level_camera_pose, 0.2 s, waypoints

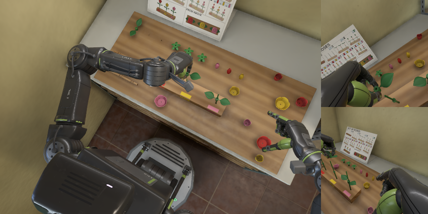R 246 740 76, -50 84 18, 21 -8 97, 72, tips 15 -12 123, 16 105 124, 6 44 74, -10 40 66, -22 39 60. L -9 791 303, 11 99 -6, -54 1 -84, 1, tips 15 -36 124, 16 -59 125, 7 -44 65, -10 -42 58, -22 -41 52. Base. Camera 1017, -13 97 22, 99 14 0
R562685269450584518521492597072t500500500i500500500m500500500r500500500l500500500 L498698326511599494446501416001t500500500i500500500m500500500r500500500l500500500 B500500500

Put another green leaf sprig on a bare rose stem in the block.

Rr500499500l501500500 L498699323511599494442502419000t501492497i501506498l501501500
